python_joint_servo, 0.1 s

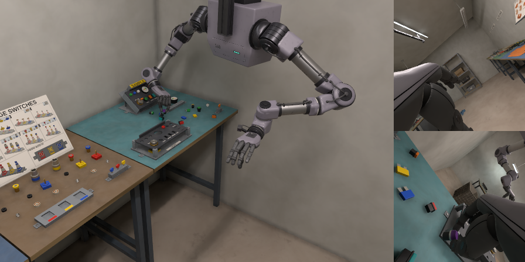R joints -46 59 84 -58 65 21, 170 -398 89, 26 27 -93, -32 93 18, 5, tips 15 32 124, 22 60 125, 5 45 63, -12 43 56, -28 40 50. L joints -38 49 137 141 54 -96, 379 374 228, 60 22 -77, -72 -26 -64, 96, tips 15 12 123, 26 -105 124, 5 -106 125, -16 -106 122, -40 -102 103. Torso joints 604. Base. Camera 1191 1118 981, -56 -67 -49, -77 64 1
right.servo_j([-0.800, 1.034, 1.468, -1.006, 1.143, 0.373])
right.gripper.move(0.005)
right.move_thumb(0.015, 0.032, 0.124)
right.move_index(0.022, 0.060, 0.125)
right.move_middle(0.005, 0.045, 0.063)
right.move_ring(-0.012, 0.043, 0.056)
right.move_little(-0.028, 0.040, 0.050)
left.servo_j([-0.665, 0.859, 2.384, 2.455, 0.934, -1.677])
left.gripper.move(0.096)
left.move_thumb(0.015, 0.012, 0.123)
left.move_index(0.026, -0.105, 0.124)
left.move_middle(0.005, -0.106, 0.125)
left.move_ring(-0.016, -0.106, 0.122)
left.move_little(-0.040, -0.102, 0.103)
torso.move(0.604)
base.move(0.000, 0.000, 0.000)

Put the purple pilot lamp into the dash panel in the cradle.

right.servo_j([-0.799, 1.005, 1.515, -0.924, 1.102, 0.230])
right.gripper.move(0.000)
right.move_thumb(0.018, 0.045, 0.120)
right.move_index(0.021, 0.047, 0.120)
right.move_middle(0.005, 0.044, 0.063)
right.move_ring(-0.012, 0.042, 0.056)
right.move_little(-0.027, 0.040, 0.051)
left.servo_j([-0.666, 0.860, 2.384, 2.456, 0.934, -1.676])
